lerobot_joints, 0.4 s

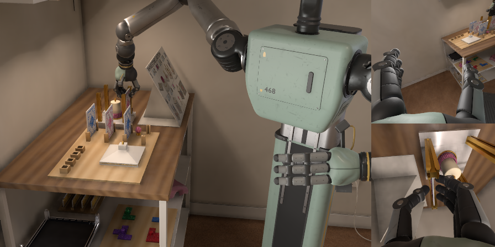R joints 41 131 -84 100 -58 5 124, 35 -774 959, -23 -25 -94, 57 -82 8, 12, tips 0 -17 145, 23 13 146, 0 13 147, -23 13 147. L joints -4 56 15 134 -49 21 136, 441 143 1118, 34 -92 -17, -90 -27 -35, 126, tips 0 76 145, 23 -74 147, 0 -74 147, -23 -74 147. Torso joints 727. Base. Camera 1161 422 1536, -73 -56 -40, -62 79 2
{"right_j1.pos": 40.8, "right_j2.pos": 130.9, "right_j3.pos": -83.8, "right_j4.pos": 99.7, "right_j5.pos": -58.3, "right_j6.pos": 5.4, "right_j7.pos": 123.5, "right_grip.pos": 10, "right_thumb_x.pos": 0.0, "right_thumb_y.pos": -16.9, "right_thumb_z.pos": 145.0, "right_index_x.pos": 23.0, "right_index_y.pos": 13.1, "right_index_z.pos": 146.4, "right_middle_x.pos": 0.0, "right_middle_y.pos": 12.9, "right_middle_z.pos": 146.6, "right_ring_x.pos": -23.0, "right_ring_y.pos": 12.8, "right_ring_z.pos": 147.0, "left_j1.pos": -3.9, "left_j2.pos": 56.2, "left_j3.pos": 14.6, "left_j4.pos": 134.3, "left_j5.pos": -49.3, "left_j6.pos": 21.5, "left_j7.pos": 136.1, "left_grip.pos": 100, "left_thumb_x.pos": 0.0, "left_thumb_y.pos": 75.8, "left_thumb_z.pos": 144.9, "left_index_x.pos": 23.0, "left_index_y.pos": -74.1, "left_index_z.pos": 146.5, "left_middle_x.pos": 0.0, "left_middle_y.pos": -74.1, "left_middle_z.pos": 146.5, "left_ring_x.pos": -23.0, "left_ring_y.pos": -74.1, "left_ring_z.pos": 146.5, "t1.pos": 726.8, "forward.pos": 0.0, "left.pos": 0.0, "turn_left.pos": 0.0}

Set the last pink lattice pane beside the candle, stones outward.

{"right_j1.pos": 40.6, "right_j2.pos": 131.5, "right_j3.pos": -83.2, "right_j4.pos": 99.9, "right_j5.pos": -58.7, "right_j6.pos": 5.8, "right_j7.pos": 123.4, "right_grip.pos": 18, "right_thumb_x.pos": 0.0, "right_thumb_y.pos": -21.6, "right_thumb_z.pos": 145.0, "right_index_x.pos": 23.0, "right_index_y.pos": 19.3, "right_index_z.pos": 146.4, "right_middle_x.pos": 0.0, "right_middle_y.pos": 19.1, "right_middle_z.pos": 146.7, "right_ring_x.pos": -23.0, "right_ring_y.pos": 19.6, "right_ring_z.pos": 147.1, "left_j1.pos": -3.9, "left_j2.pos": 56.2, "left_j3.pos": 14.6, "left_j4.pos": 134.3, "left_j5.pos": -49.3, "left_j6.pos": 21.5, "left_j7.pos": 136.1, "left_grip.pos": 100, "left_thumb_x.pos": 0.0, "left_thumb_y.pos": 75.8, "left_thumb_z.pos": 144.9, "left_index_x.pos": 23.0, "left_index_y.pos": -74.1, "left_index_z.pos": 146.5, "left_middle_x.pos": 0.0, "left_middle_y.pos": -74.1, "left_middle_z.pos": 146.5, "left_ring_x.pos": -23.0, "left_ring_y.pos": -74.1, "left_ring_z.pos": 146.5, "t1.pos": 726.8, "forward.pos": 0.1, "left.pos": 0.0, "turn_left.pos": 0.0}
